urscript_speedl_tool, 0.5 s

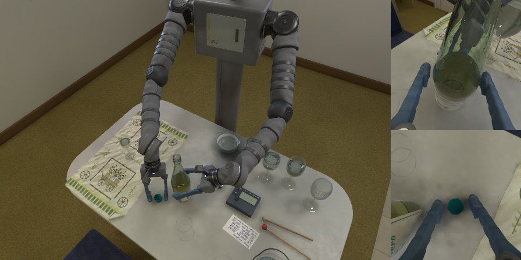R -202 1037 515, 2 92 -39, -100 0 -6, 52. L -100 959 532, -84 52 16, 19 0 98, 100. Camera 1061, -3 76 65, 100 4 0

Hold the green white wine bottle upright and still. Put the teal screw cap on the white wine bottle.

speedl(in_tool([0.000, 0.000, 0.001, 0.00, 0.00, 0.00]), a=5) # right
rq_move(230) # right
speedl(in_tool([0.000, 0.001, 0.001, -0.01, -0.01, 0.00]), a=5) # left
rq_move(132) # left
